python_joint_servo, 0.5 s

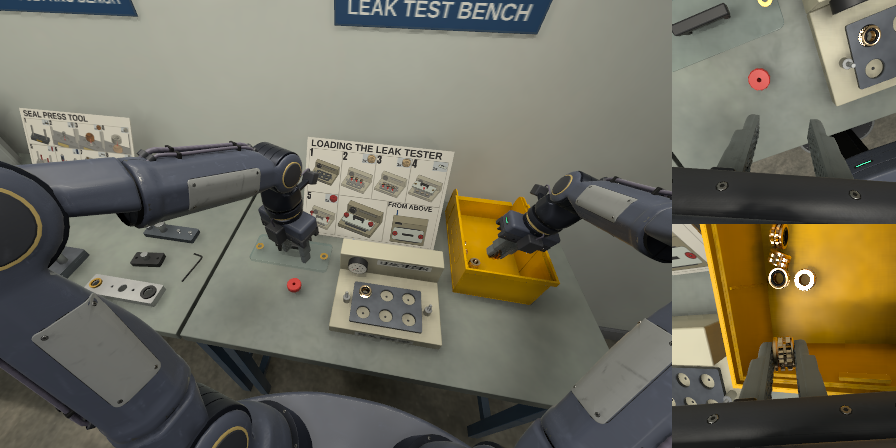R joints 9 31 -7 82 0 60 -14, 532 -306 147, 11 25 -96, -2 -97 -25, 18. L joints -12 14 3 106 -20 65 -2, 405 163 210, 2 -5 -100, -44 -90 3, 44. Torso joints 539. Base. Camera 51 13 702, 67 12 -73, 17 -99 0
right.servo_j([0.149, 0.534, -0.129, 1.439, -0.001, 1.042, -0.239])
right.gripper.move(0.018)
left.servo_j([-0.218, 0.238, 0.058, 1.856, -0.346, 1.133, -0.027])
left.gripper.move(0.044)
torso.move(0.539)
base.move(0.000, 0.000, 0.000)

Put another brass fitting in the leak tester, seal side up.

right.servo_j([0.232, 0.541, 0.039, 1.455, 0.262, 1.347, -0.410])
right.gripper.move(0.000)
left.servo_j([-0.311, 0.360, 0.221, 1.799, -0.257, 0.984, -0.221])
